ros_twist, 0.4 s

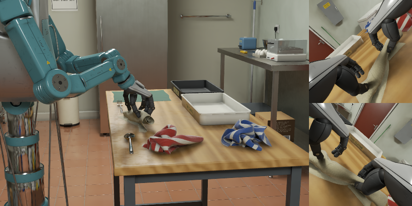R 448 -44 46, -2 11 -99, 98 17 0, 5, tips 16 40 122, 21 58 124, 4 60 124. L 438 82 47, -4 -10 -99, -98 17 2, 28, tips 15 -25 124, 22 -68 125, 4 -69 125. Base. Camera 292 -1652 437, 13 97 -21, 99 -13 -1

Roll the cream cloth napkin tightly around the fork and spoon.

right_twist: {linear: {x: 0.000, y: 0.000, z: 0.000}, angular: {x: 0.00, y: 0.00, z: 0.00}}
right_gripper: {position: 0.000}
right_thumb: {thumb_x: 0.002, thumb_y: 0.003, thumb_z: -0.001}
right_index: {index_x: 0.001, index_y: -0.004, index_z: -0.001}
right_middle: {middle_x: 0.000, middle_y: -0.007, middle_z: 0.000}
left_twist: {linear: {x: 0.000, y: 0.000, z: 0.000}, angular: {x: 0.00, y: 0.00, z: 0.00}}
left_gripper: {position: 0.028}
left_thumb: {thumb_x: 0.000, thumb_y: 0.000, thumb_z: 0.000}
left_index: {index_x: 0.000, index_y: 0.000, index_z: 0.000}
left_middle: {middle_x: 0.000, middle_y: 0.000, middle_z: 0.000}
cmd_vel: {linear: {x: 0.000, y: 0.000}, angular: {z: 0.000}}
